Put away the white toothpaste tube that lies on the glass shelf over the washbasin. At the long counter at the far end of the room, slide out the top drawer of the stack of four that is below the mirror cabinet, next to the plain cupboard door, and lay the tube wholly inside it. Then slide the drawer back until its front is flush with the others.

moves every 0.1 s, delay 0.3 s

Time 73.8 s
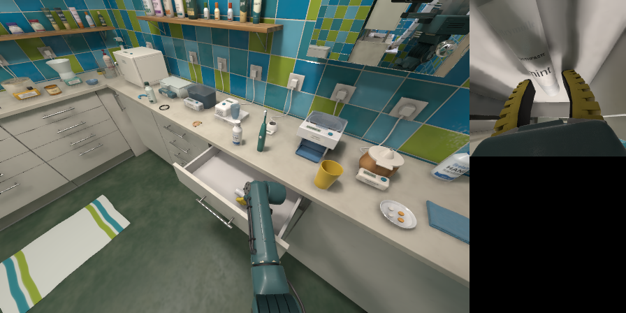C545 R510660349464581547440518422050e519605247 E475545

R499480497
R497470496
R493462495502498498500
R487457494504497495460
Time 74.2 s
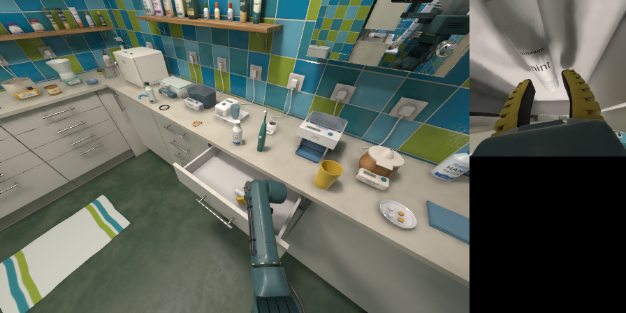C545 R510656348464581547440518422050e519605247 E475545

R480459491506495492460
R474464487508493489460
R471475479509493488462
R470485472509493488500
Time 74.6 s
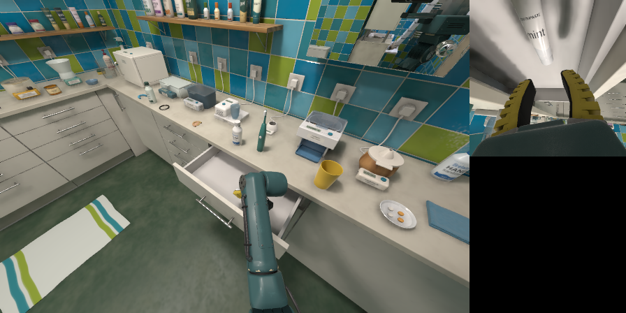C545 R506638345467580550443525422044e517605243 E475545

R469495466507493487500
R469500464507494486500
R470506463507494486500
R472512464506493485500
